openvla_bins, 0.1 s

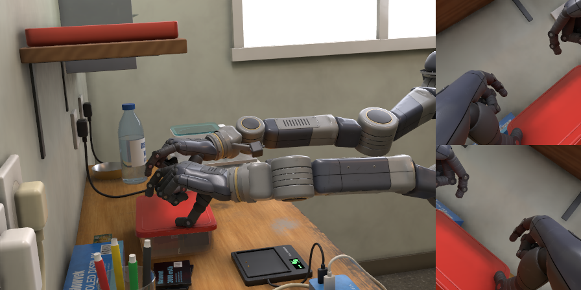R -115 80 1106, -58 80 -17, -65 -58 -49, 34, tips 16 16 119, 15 87 120, 6 43 74, -10 40 66, -22 39 60. L -92 113 949, -66 68 33, 72 70 -2, 36, tips 15 -14 119, 15 -87 120, 6 -44 74, -10 -40 66, -21 -39 60. Camera 409, -5 -97 -23

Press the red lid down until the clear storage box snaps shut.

127 123 127 128 128 128 159 128 127 128 128 128 128 128 128 128 128 128 128 128 128 128 127 124 127 128 128 128 149 128 129 128 128 128 128 128 128 128 128 128 128 128 128 128
